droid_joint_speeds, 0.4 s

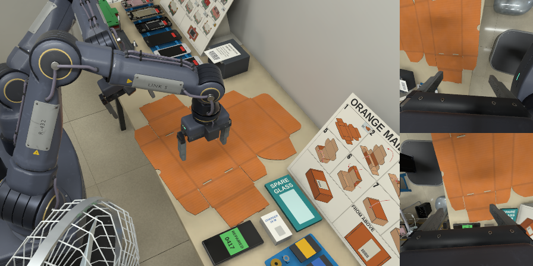R joints -52 46 -69 84 24 73 -111, 501 -176 172, -1 0 -100, 99 12 -1, 110. L joints 17 50 86 114 -69 94 6, 371 41 172, 25 4 -97, -96 -12 -26, 110. Torso joints 450. Base. Camera 234 -762 977, 26 60 -76, 93 -37 3

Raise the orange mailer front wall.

[-0.01, 0.00, 0.00, 0.01, 0.00, 0.00, 0.00, 0.00, 0.00, 0.00, 0.00, 0.00, 0.00, 0.00, 0.00, 0.00, 0.000, 0.054, -0.107, 0.212]
